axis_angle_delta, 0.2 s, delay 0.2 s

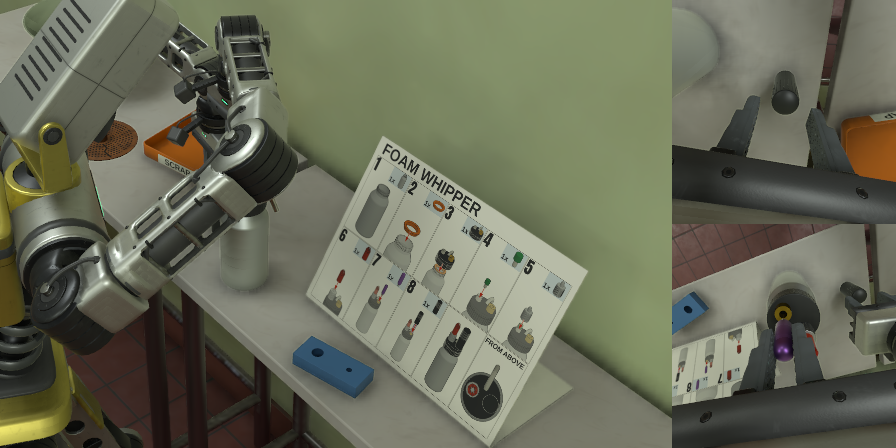R 339 82 262, -1 1 -100, -29 96 1, 17. L 341 228 107, 0 0 -100, -21 98 0, 46. Base. Camera -15 -1306 1262, 28 74 -62, 95 -31 5

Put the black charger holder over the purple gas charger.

right position: 0.0 -0.2 -2.2; rotation: -0.55 -0.84 0.02 0.7; gripper: 0.9
left position: 0.1 0.2 -3.4; rotation: 0.00 0.00 1.00 0.5
base: 0.0 0.0 0.0
